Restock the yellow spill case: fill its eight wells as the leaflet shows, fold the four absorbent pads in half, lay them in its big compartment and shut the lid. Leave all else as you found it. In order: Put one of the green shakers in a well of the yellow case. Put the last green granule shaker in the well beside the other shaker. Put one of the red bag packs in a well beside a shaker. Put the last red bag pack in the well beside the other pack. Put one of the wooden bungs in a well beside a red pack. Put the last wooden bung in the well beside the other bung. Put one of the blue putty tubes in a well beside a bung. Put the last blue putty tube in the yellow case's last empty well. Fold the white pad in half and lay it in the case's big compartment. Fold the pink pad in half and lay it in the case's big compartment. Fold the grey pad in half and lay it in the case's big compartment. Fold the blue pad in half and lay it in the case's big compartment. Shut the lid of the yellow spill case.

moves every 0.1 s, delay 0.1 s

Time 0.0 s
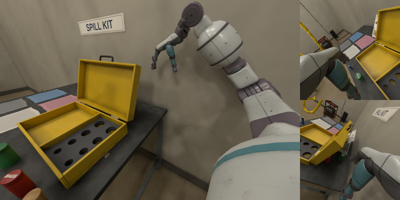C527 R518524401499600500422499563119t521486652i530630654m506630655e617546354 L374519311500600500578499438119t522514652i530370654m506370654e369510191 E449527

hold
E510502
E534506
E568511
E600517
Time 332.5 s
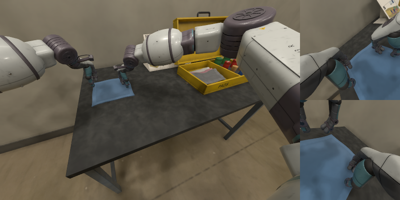C542 R453601408499600501441499581031t521530654i530582655m506581655e574516348 L411587388500600502520502402039t521472653i530412655m506412655e361531259 E478542

Ri500493500
Ri500492499
Rt501507499i500493498m500496499
Rt502520495i500485495m500492498
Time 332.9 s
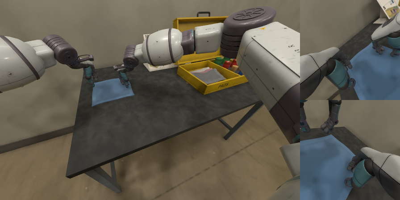C542 R453601408499600501441498581029t521530653i530579656m506581655e574516348 L411587388500600502520502402039t521472653i530412655m506412655e361531259 E478542

Rt503533490i499478492m500488496
Rt503533488i499479491m501488495
R501503500i499485493m501491496
R501503500t503522491i500484493m500494498
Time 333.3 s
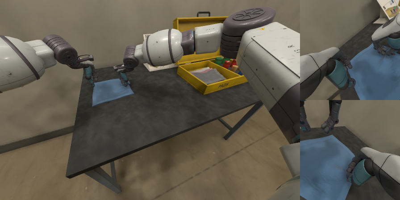C542 R454601408499600501441499581001t522547650i529568652m506570651e574516348 L411587388500600502520502402039t521472653i530412655m506412655e361531259 E478542

Rm500495499
R501504501t503522491i500482493m500494499
Rt502523491i500481493
Rt502524490i500480492m500493498
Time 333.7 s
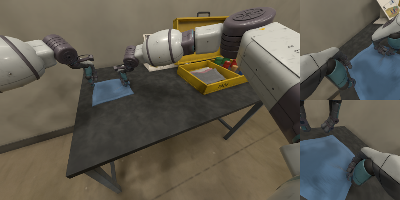C542 R454601408499600501441499581000t523548650i529568653m506568652e574516348 L411587388500600502520502402039t521472653i530412655m506412655e361531259 E478542

Rt503525490i500480492m500493498
R500505500t502526490i497480492m500492498
Rt502526489
Rt502527489i497479491m501492497
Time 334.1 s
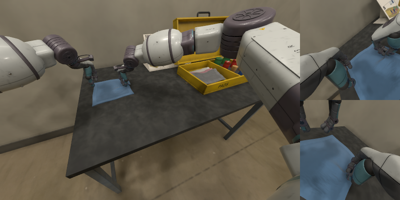C542 R453601408499600501441499581000t522548651i529567654m506566652e574516348 L411587388500600502520502402039t521472653i530412655m506412655e361531259 E478542

R502505501t504528488i501477490m501492496
hold
R501505500t504529488m500492496
hold
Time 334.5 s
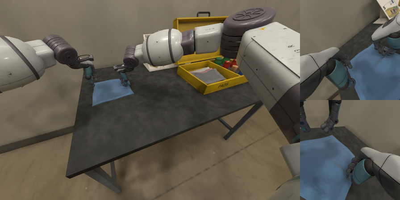C542 R454601408499600501441499581000t522548651i530566654m506565652e574516348 L411587388500600502520502402039t521472653i530412655m506412655e361531259 E478542

hold
R501504500t504530487i498477490m501491496
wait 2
Rt503531487i497477490m501491496
hold
Ri497476489
R500504499t503532486m500490495
R500502500i498475489
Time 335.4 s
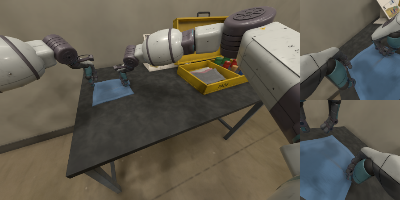C542 R454601408499600501441499581000t522547652i531565655m506564653e575516348 L411587388500600502520502402039t521472653i530412655m506412655e361531259 E478542

R501500500
R501497500t504533485
R501494500t505534485i499475488
R501492500
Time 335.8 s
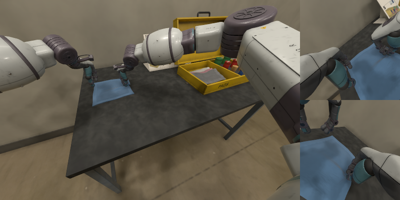C542 R454600408499600501441499581000t521547653i529564655m505562653e575515348 L411587388500600502521502402039t521472653i530412655m506412655e361531259 E478542

R500491500
R499490500m502491496
R499489500
R499487500
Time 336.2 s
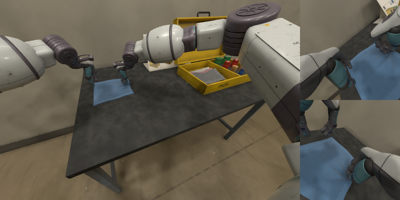C542 R454596407499600501441499581000t520548652i531560654m505562653e575513347 L411587388500600502520502402039t521472653i530412655m506412655e361531259 E478542

R498486499m500490495
R498486499
R498487499
R499489500t505533485
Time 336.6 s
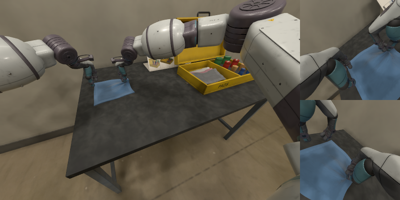C542 R453591407499600501441499581000t520548652i531560654m505562653e575510346 L411587388500600502520502402039t521472653i530412655m506412655e361531259 E478542

R499493500
R500497500
hold
hold
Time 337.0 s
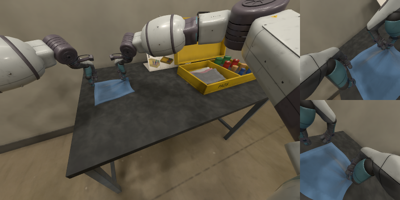C542 R453587407499600501441499581000t520548652i531560654m505562653e575509346 L411587388500600502520502402039t521472653i530412655m506412655e361531259 E478542

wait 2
R499498500 L502504501
R499496500 L504509501
R499493500 L506513502500501500500
R499492499 L506514502
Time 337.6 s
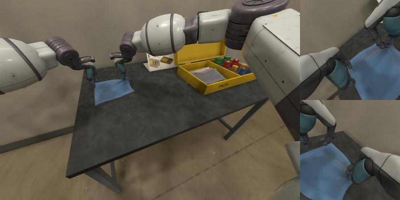C542 R452586407499600501441499581000t520548652i531560654m505562653e575508346 L412589388500600501520501402039t521472653i530412655m506412655e361532260 E478542

R499491499e500499500 L506514502500501500500
R498492499 L505514502
R499493500 L503512502
R499495499 L502511501
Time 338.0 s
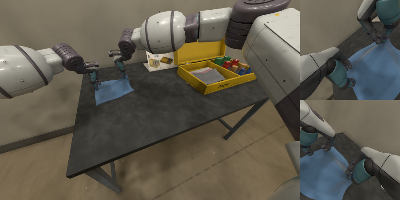C542 R452583407499600501441499581000t520548652i531560654m505562653e575508346 L414595389500600501519501402039t521472653i530412655m506412655e362535261 E478542

L501510500
L501510500
L500510500
L500508500
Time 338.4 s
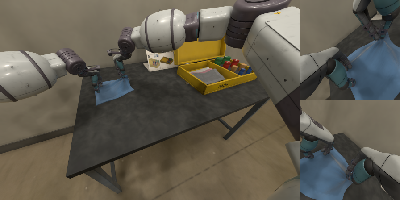C542 R452582407499600501441499581000t520548652i531560654m505562653e575507346 L414599389500600501519501402039t521472653i530412655m506412655e362538262 E478542

L500507500
L500506500e501499502
hold
hold
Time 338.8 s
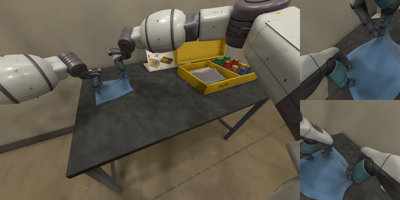C542 R452582407499600501441499581000t520548652i531560654m505562653e575507346 L414602389500600501519501402039t521472653i530412655m506412655e363539262 E478542

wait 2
L500500500
L501500500
hold
L501500500
hold
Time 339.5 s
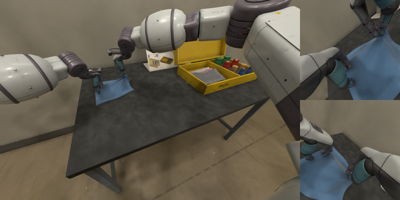C542 R452582406499600501441499581000t520548652i531560654m505562653e575507346 L415602389500600501519502402039t521472653i530412655m506412655e363538262 E478542

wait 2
L500502500
L500504500
L500505500
L500504500
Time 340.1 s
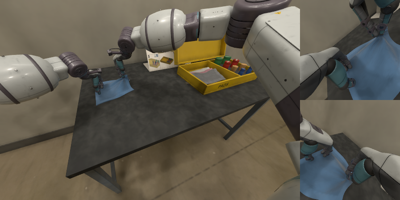C542 R452582407499600501441499581000t520548652i531560654m505562653e575507346 L415603389500600501519501402039t521472653i530412655m506412654e363539262 E478542

L500505500
R500500501
L500505500
hold
Lt501501500
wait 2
Lm500499500
Lt501499500i500502500m500501500
Lt500496500i500505500m500505500
hold
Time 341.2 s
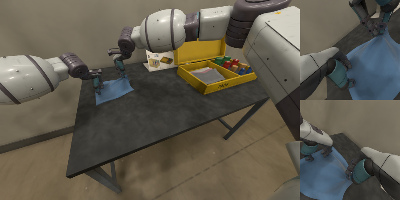C542 R452582407499600501441499581000t520548652i531560654m505562653e575507346 L415603390500600501519501402039t521472653i530412655m506412654e363539262 E478542

Li500506500m500505500
L500506500t501495500i500506500m500505500
Lt501495500i500506500m500505500
Lt501499500i500507500m500505500
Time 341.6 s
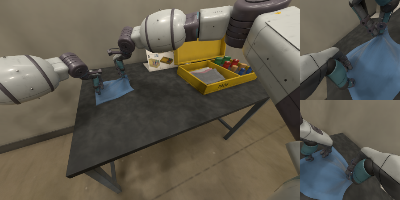C542 R452582407499600501441499581000t520548652i531560654m505562653e575507346 L415603390500600501519501402034t521471653i530417655m506417655e363539262 E478542

L499505500t501500500i500508500m500506500
Li500508499m500506500
Li500510499m500506500
L500506499i500505499m500506500
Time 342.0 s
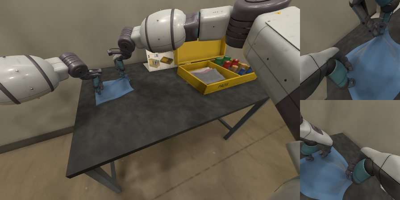C542 R452582407499600501441499581000t520548652i531560654m505562653e575507346 L415603390500600501519502402028t521472654i530423656m506423655e363539262 E478542

Lm500506499
Lm500507499
Lm500507499
hold
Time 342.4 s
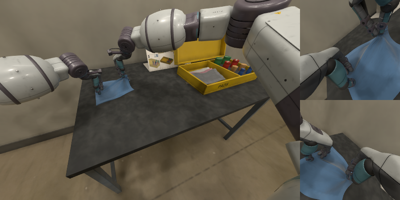C542 R452582407499600501441499581000t520548652i531560654m505562653e575507346 L415603390500600502519502402023t521472653i530427655m506429655e363539262 E478542

L500505500m500506500
Lm500506500
Lm500506500
L500506499t501488498i500507498m500503497
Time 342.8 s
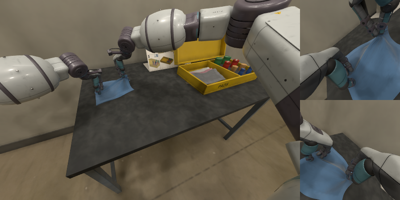C542 R452582407499600501441499581000t520548652i531560654m505562653e575507346 L415603390500600502519502402021t521472654i530427655m506434656e363539262 E478542

Lt502474494i500515495m501508495
Lt504462489i499522491m501511493
L499505501t504463488i499519492m501510495
Lm501509496
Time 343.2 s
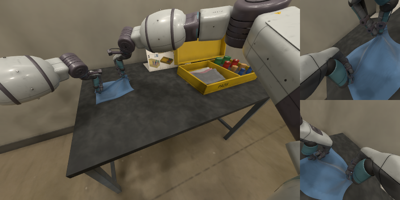C542 R452582407499600501441499581000t520548652i531560654m505562653e575507346 L415604389500600501519501402000t521458651i529438652m506440652e363539262 E478542

L499504500t504472489i500516493
L499505500i501517493m500511496
Lt504471489i502518492m500511495
Lt505470488i503519492m500511495
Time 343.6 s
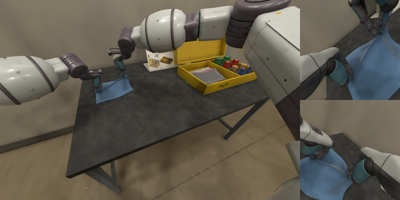C542 R452582407499600501441499581000t520548652i531560654m505562653e575507346 L415604389500600502519502402000t520457651i526438652m507440653e363539262 E478542

Lt505469488i503519492
hold
Lt504468487i500520491
L500506500t504467487
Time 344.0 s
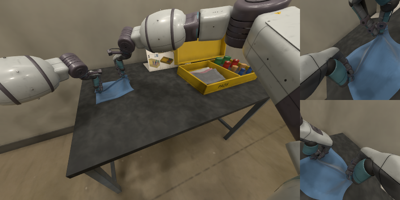C542 R452582407499600501441499581000t520548652i531560654m505562653e575507346 L415603390500600502519502402000t522458652i529439653m504443653e363539262 E478542

hold
Li499520491m502507496
hold
Lt504466486i499521490
L500506499t504466486
hold
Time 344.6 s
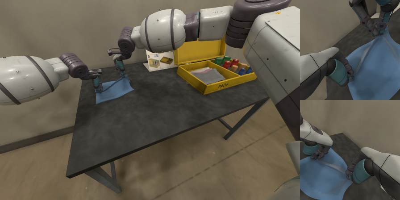C542 R452582407499600501441499581000t520548652i531560654m505562653e575507346 L415603390500600502519502402000t521458653i529440654m505444653e363539262 E478542

hold
L500505500
hold
L500506500
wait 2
L500504499
R501500501 L500502499
R502500501 L500499500
L500496500
R502499500 L500494499
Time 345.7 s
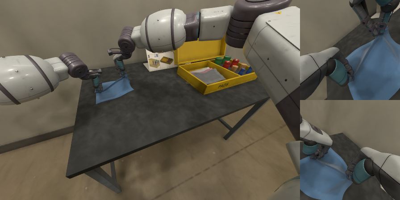C542 R452582407499600501441499581000t520548652i531560654m505562653e575507346 L415603389500600502519502402000t521458653i529440654m504444653e363539262 E478542

R502499500 L499493499
R503499501 L499492500
L499491500
R502499501500501499500 L499489500
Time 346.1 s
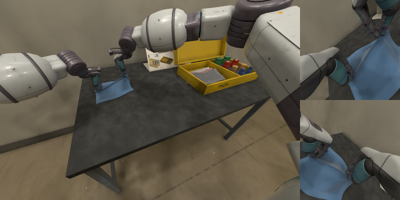C542 R453581407499600501441499581000t520548652i531560654m505562653e576507346 L414600389500600502519502402000t521458653i529440654m505444653e362538262 E478542

R502499500 L499487500499500500500
R502498500 L500486500
R503499500499501500500 L500486499499501500500e501490502
R503499500 L500488499499501500500
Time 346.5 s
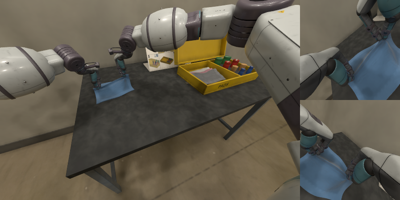C542 R454581407500600501442499581000t520548652i531560654m505562653e576506345 L414595389500600501519501402000t521458653i529440654m505444653e362536262 E478542

L500490500499500500500
R500499500500500499500 L500495500
hold
hold
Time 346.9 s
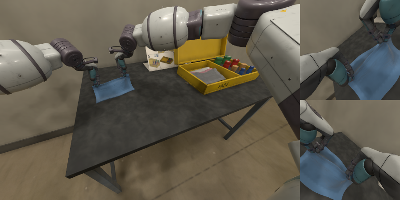C542 R455580407500600500443500582000t520548652i531560654m505562653e576506345 L414590389500600500519500402000t521458653i529440654m505444653e362533262 E478542

hold
R501499499 L500497499
R501498499 L500494499
R501496498 L501488498
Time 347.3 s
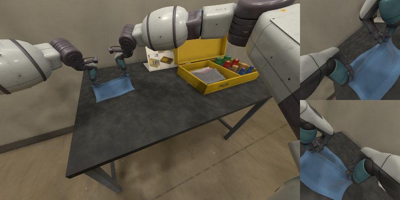C542 R455580407501600500443500582000t520548652i531560654m505562653e576505345 L414590389500600500519500402000t521458653i529440654m505444653e362533262 E478542

R501494498 L501484497
R502493497 L501480496
R502492496 L502478496e499487497
R503489494 L503477494
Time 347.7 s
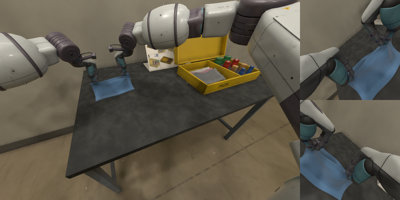C542 R455578406501600500443500582000t520548652i531560654m505562653e577504345 L415584388500600500519500402000t521457653i529440654m505444653e362530261 E478542

R504485493 L504477492
R505482490 L505477489
R506479488 L507476487
R507476487e513491494 L507476486
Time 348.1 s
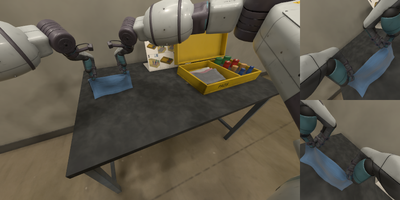C542 R457573403500600500443500582000t520548652i531560654m505562653e580501343 L416575385500600500519500402000t521457653i529440654m505444653e361526259 E478542

R508476486 L507476486
R508478484 L508478484e497487493
R510480482 L510482481e496487491
R513486477 L513486477e495490490
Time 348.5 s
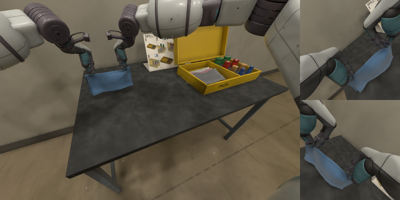C542 R460563397500600500443500582000t520548652i531560654m505562653e585497341 L419565379500600500519500402000t521457653i529439654m505444653e360521256 E478542

R516490472 L516491472e494493489
R519494468 L519494468e494494489
R520495466 L520495467e495495490
R520496466 L520496466e494496490
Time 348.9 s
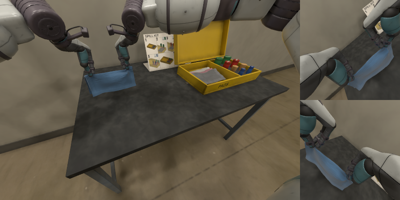C542 R466558386500600501443500582000t520548652i531560654m505562653e594494337 L426560367500600500519500402000t521457653i529439654m505444653e358518252 E478542

R520496466 L519496466e495496490
R520497465 L520497466e495495490
R520496465 L520497466e496494491
R520496466 L520496466e497495493
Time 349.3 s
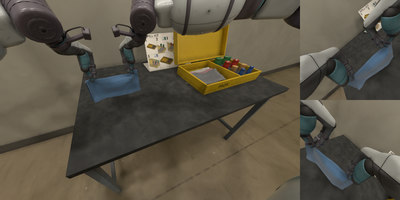C542 R475557372500600501443499582000t520548652i531560654m505562653e605493332 L434559353500600500519500402000t521457653i529439654m505444653e355516247 E478542

R520496466 L520496466e497494493
R519497468 L519497468e499492495
R517498471 L517498471
R512497479 L512498479
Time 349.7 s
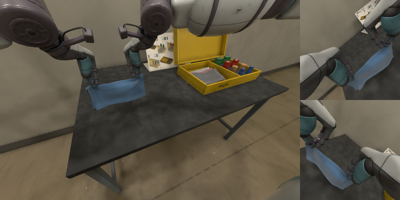C542 R483556357500600501443499582000t520548652i531560654m505562653e614493327 L442558339500600500519500402000t521457653i529439654m505444653e354514244 E478542

R508499486 L508500487
L503500495
R501500499
hold
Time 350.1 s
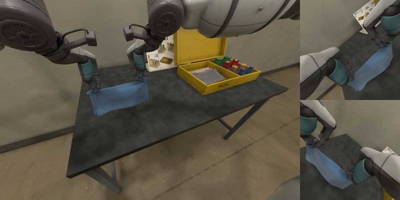C542 R487555351500600501443500582000t520548652i531560654m505562653e618493324 L446557333500600500519500402000t521457653i529439654m505444653e354513244 E478542

hold
hold
B500498500
B500494500
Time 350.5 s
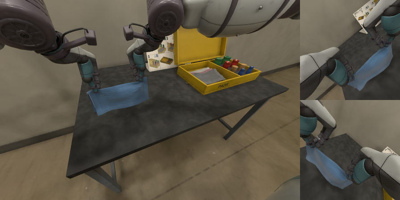C542 R487555351501600500443500582000t520548652i531560654m505562653e618493324 L446557333500600500519500402000t521457653i529439654m505444653e354513244 E478542

L501500500 B500490500
B500486500
B500483500
B500479500
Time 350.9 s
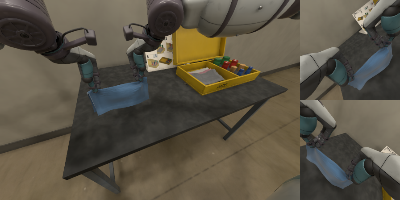C542 R487555351501600500443500582000t520548652i531560654m505562653e618493324 L446557333500600500519500402000t521457653i529439654m505444653e354513244 E478542

B500475500
B500472500
B500469499
B500467499
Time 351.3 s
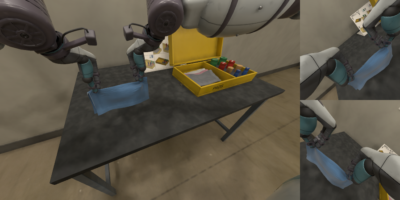C542 R487555351501600500443500582000t520548652i531560654m505562653e618493324 L446557333500600500519500402000t521457653i529439654m505444653e354513244 E478542

B500464500
B500463500
B500461500
B500461500
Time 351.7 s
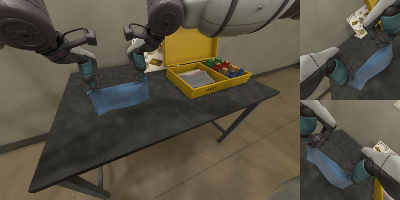C542 R487555351501600500443500582000t520548652i531560654m505562653e618493324 L446557333500600500519500402000t521457653i529439654m505444653e354513244 E478542

B500460500
B500460500
B500460500
B500461500
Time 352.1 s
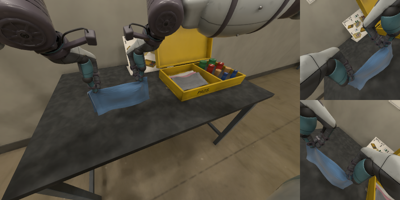C542 R487555351501600500443500582000t520548652i531560654m505562653e618493324 L446557333500600500519500402000t521457653i529439654m505444653e354513244 E478542

B500463499
B500465499
B500467500
B500469500
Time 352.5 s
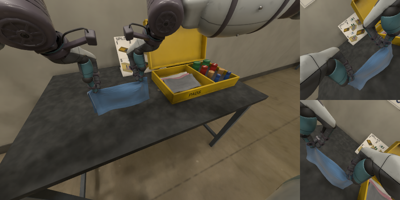C542 R487555351500600500443500582000t520548652i531560654m505562653e618493324 L446557333500600499519500402000t521457653i529439654m505444653e354513244 E478542

B500471500
B500475500
B500478500
B500482500
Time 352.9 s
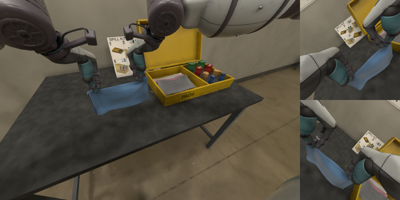C542 R487555351500600500443500582000t520548652i531560654m505562653e618493324 L446557333500600499519500402000t521457653i529439654m505444653e354513244 E478542

B500486500
B500491500
B500495500
hold
